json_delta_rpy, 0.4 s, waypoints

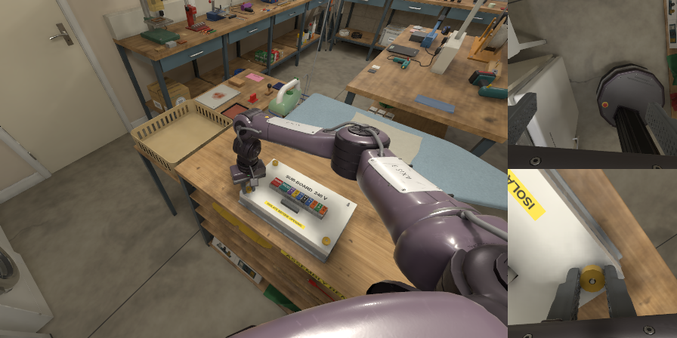R 575 -174 948, -1 0 -100, 4 100 0, 24. L 367 432 1220, 0 0 -100, 22 -98 0, 110. Base. Head -21 49. Camera 129 -25 1596, 61 -23 -75, -35 -94 0

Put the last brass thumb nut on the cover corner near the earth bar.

{"right": {"position": {"x": 0.7, "y": -0.8, "z": -0.7}, "rotation": {"roll": -0.1, "pitch": -0.1, "yaw": -0.3}, "grip": 0.32}, "left": {"position": {"x": 0.4, "y": -0.5, "z": 0.0}, "rotation": {"roll": 0.0, "pitch": 0.1, "yaw": 0.0}}}
